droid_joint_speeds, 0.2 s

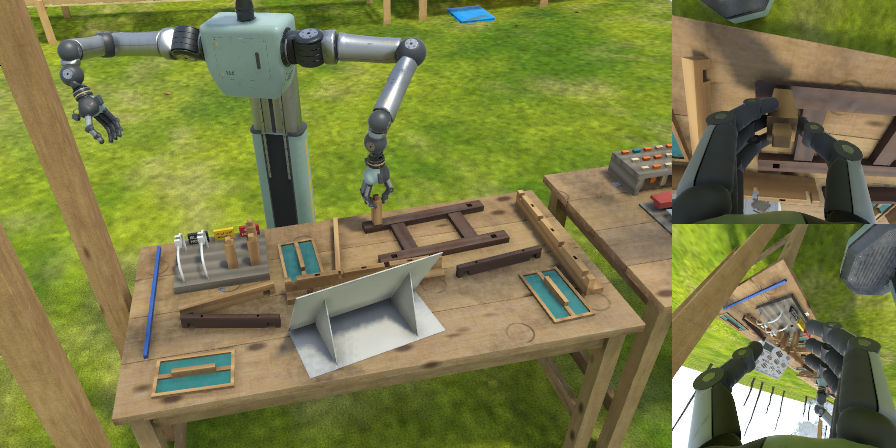R joints 132 95 -118 113 -76 25 -65, 448 -398 381, 28 50 -82, -96 7 -29, 49, tips 0 -34 145, 23 33 146, 0 33 146, -23 33 146. L joints 79 97 -112 116 -60 -13 45, 286 507 120, 0 1 -100, -49 87 1, 27, tips 0 20 145, 23 -15 145, 0 -24 147, -23 -16 146. Torso joints 827. Base. Camera 1938 865 1251, -77 -24 -59, -26 96 -6

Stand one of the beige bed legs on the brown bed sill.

[0.00, 0.00, 0.00, 0.00, 0.00, 0.00, 0.00, 0.61, 0.000, 0.000, 0.000, 0.000, 0.000, 0.000, 0.000, 0.000, 0.000, 0.000, 0.000, 0.000, -0.02, -0.02, -0.02, -0.01, 0.04, -0.01, 0.00, 0.91, 0.000, 0.000, 0.000, 0.000, 0.000, 0.000, 0.000, 0.000, 0.000, 0.000, 0.000, 0.000, 0.000, 0.000, 0.000, 0.00]
